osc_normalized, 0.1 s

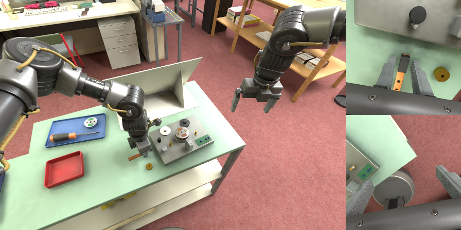R 555 -263 202, 0 0 -100, 0 -100 0, 110. L 472 137 13, 0 0 -100, -87 -49 0, 28. Base. Camera 128 3 649, 65 2 -76, 3 -100 0

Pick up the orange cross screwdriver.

[0.000, 0.000, 0.000, 0.000, 0.000, 0.000, -1.00, -0.005, 0.013, 0.045, 0.000, 0.000, 0.000, 0.49, 0.000, 0.000, 0.000]
